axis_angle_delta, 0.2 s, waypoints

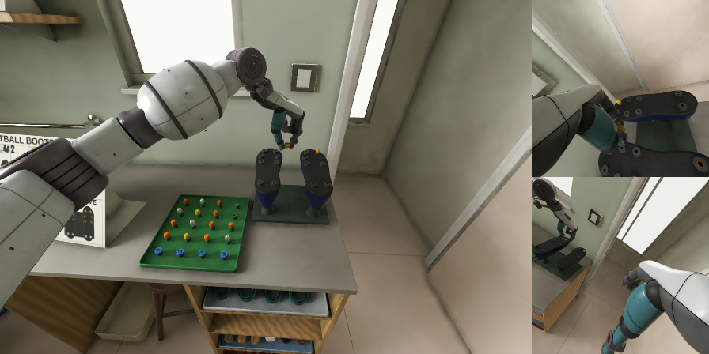R 469 -433 469, 0 -1 -100, 100 0 0, 119, tips 21 -14 152, 30 130 154, 6 130 155. L 840 -29 214, -1 -1 -100, -48 88 -1, 1, tips 21 -43 152, 24 -74 154, 9 -56 79. Base. Head 3 36. Camera 244 5 514, 81 4 -59, 5 -100 0

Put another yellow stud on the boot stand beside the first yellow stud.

right position: 0.0 0.0 0.0; rotation: 0.95 -0.27 0.17 0.2; thumb: 0.0 0.0 0.0; index: 0.0 0.0 0.0
left position: 3.5 -4.4 -0.3; rotation: -0.06 -0.98 0.17 0.8; gripper: 0.0; thumb: 0.2 -1.3 -0.4; index: 0.2 1.3 -0.4; middle: 0.0 0.0 0.0
base: 0.0 0.0 0.0
